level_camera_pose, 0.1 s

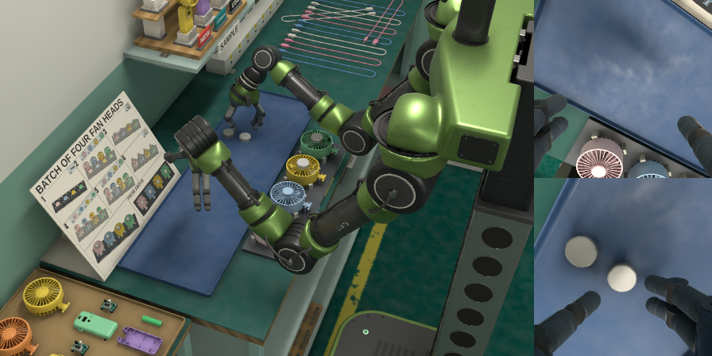R -63 1290 1629, 1 100 -1, 95 0 32, 41, tips 0 -30 145, 12 28 147, -12 29 147. L -158 1181 1238, 0 100 -1, -6 1 100, 103, tips 0 61 146, 12 -59 146, -12 -59 147. Base. Camera 1348, 0 68 73, 100 0 0
R484823657501600499595500532041t500500500i500500500m500500500 L460795559500600499494501600103t500500500i500500500m500500500 B500500500

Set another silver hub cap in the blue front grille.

R484823658500600500595500532041t500499500
